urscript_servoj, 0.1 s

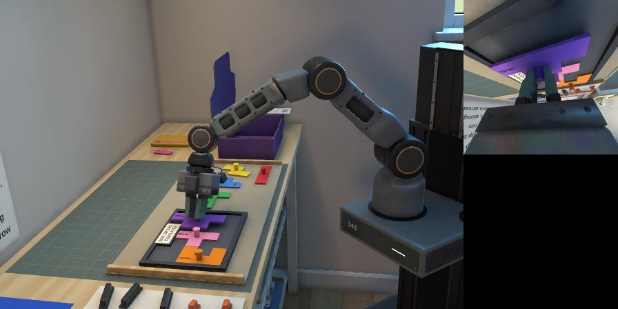R joints 22 37 82 27 51 -75, 613 -153 875, 32 25 -91, -61 79 0, 16. Torso joints 387. Base. Camera 1067 900 1451, -45 -82 -35, -87 49 -6
servoj([0.3843, 0.6524, 1.4258, 0.4641, 0.8939, -1.3022])
rq_move(211)
set_torso([0.387])
set_base([0.000, 0.000, 0.0000])

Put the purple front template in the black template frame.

servoj([0.3842, 0.6564, 1.4289, 0.4663, 0.8871, -1.3052])
rq_move(255)
set_base([0.000, 0.000, -0.0001])
